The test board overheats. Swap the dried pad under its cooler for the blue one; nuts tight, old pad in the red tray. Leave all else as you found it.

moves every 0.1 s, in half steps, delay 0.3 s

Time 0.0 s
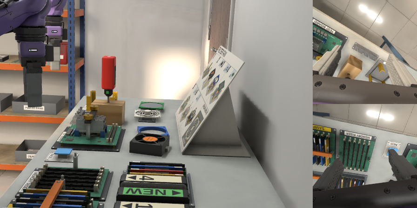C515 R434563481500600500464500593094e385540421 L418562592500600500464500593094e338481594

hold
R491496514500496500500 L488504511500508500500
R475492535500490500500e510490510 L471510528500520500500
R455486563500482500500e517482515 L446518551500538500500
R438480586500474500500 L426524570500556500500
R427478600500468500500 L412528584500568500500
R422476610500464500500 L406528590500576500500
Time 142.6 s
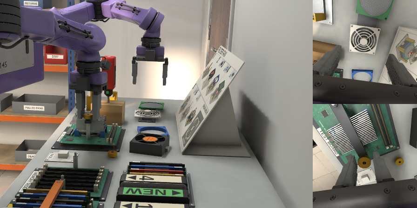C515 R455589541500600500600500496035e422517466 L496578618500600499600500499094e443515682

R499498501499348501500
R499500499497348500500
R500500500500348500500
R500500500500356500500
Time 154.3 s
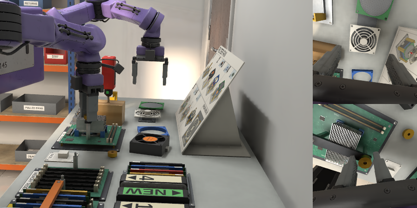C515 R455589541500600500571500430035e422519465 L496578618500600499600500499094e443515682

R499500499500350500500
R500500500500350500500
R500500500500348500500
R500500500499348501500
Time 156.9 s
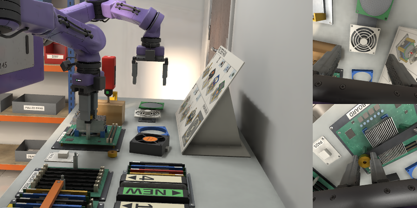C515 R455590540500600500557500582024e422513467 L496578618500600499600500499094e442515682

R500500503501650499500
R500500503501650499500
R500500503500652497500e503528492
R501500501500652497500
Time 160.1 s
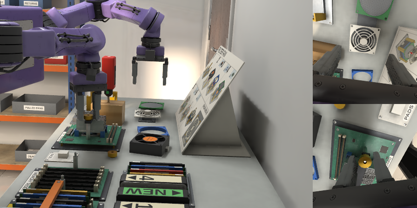C515 R455590541500600499409500458035e423530464 L496578618500600499600500499094e443515682

R503468497
R517458481
R536462460
R558474436
R573490423500498500507
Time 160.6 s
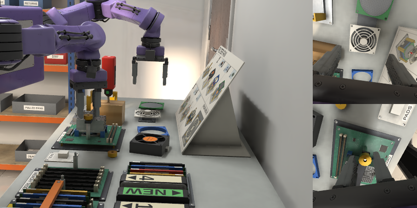C515 R456586540500600499410500457035e423528463 L496578618500600499600500499094e443515682

R581514411
R581538411500498500500
R567572428
R547598447
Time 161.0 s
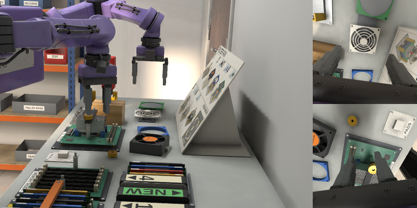C515 R466583529500600500410500457042e419526460 L496578618500600499600500499094e443515682

R525604471500498500500
R512590486
R503558497
R500530500
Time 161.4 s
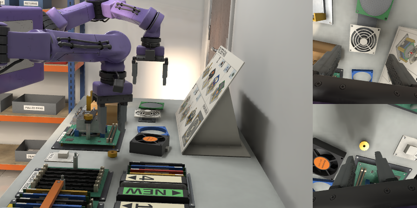C515 R475596519499600500410499456042e419531458 L496578618500600499600500499094e443515682

hold
hold
hold
R497512500501496499500
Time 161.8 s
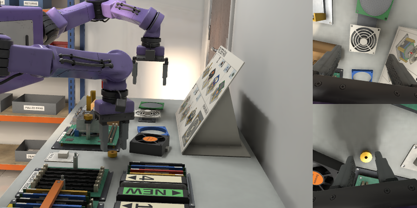C515 R476604519500600500410500456042e419535459 L496578618500600499600500499094e443515682

R496522498501492499500
R494528497
R496524498
hold
R500506500
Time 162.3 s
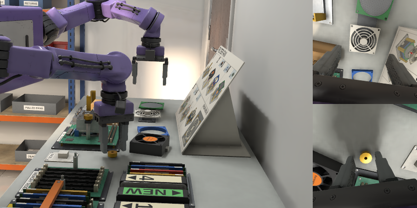C515 R475606519500600500411500454042e418536458 L496578618500600499600500499094e443515682

hold
R500500500500500500473
R500500500
hold
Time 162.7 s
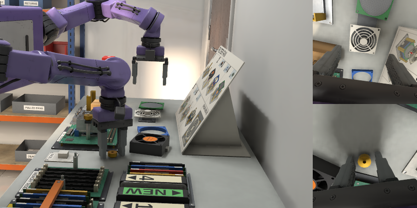C515 R475608518500600500412500453042e418537458 L496578618500600499600500499094e443515682

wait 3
R500490500
R500476500500496500500
R500446500500480500500
R499416501500460500500
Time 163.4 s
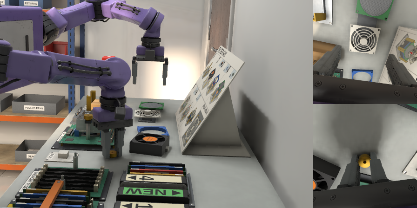C515 R475608518500600500412500453024e418537458 L496578618500600499600500499094e443515682

R493390515500428500500
R485382534500404500500e504436510
R473398567500386500500
R461426595499380501500
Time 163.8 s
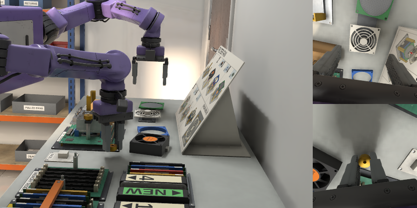C515 R475600519500600500419501442024e418531458 L496578618500600499600500499094e443515682

R452460618499376501500
R447482627500376500500
R444494633500376500500
R446498632501376499500
